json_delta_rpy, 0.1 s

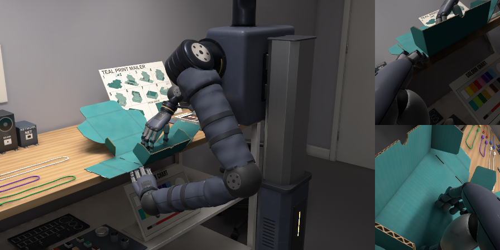R 465 -46 878, 13 2 -99, -4 100 1, 69, tips 16 5 125, 21 89 126, 4 89 125, -12 90 121, -27 91 108. L 292 165 798, 47 -49 -73, -68 33 -66, 96, tips 15 36 106, 21 -130 107, 4 -130 108, -13 -131 104, -31 -125 83. Base. Camera -639 1066 1418, 62 -73 -28, -76 -65 -1

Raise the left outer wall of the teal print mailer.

{"right": {"grip": 0.57, "index": {"index_x": 0.2, "index_y": -0.2, "index_z": -1.0}}, "left": {"position": {"x": 13.6, "y": -5.2, "z": -14.1}, "rotation": {"roll": -3.9, "pitch": -2.3, "yaw": 6.0}}}
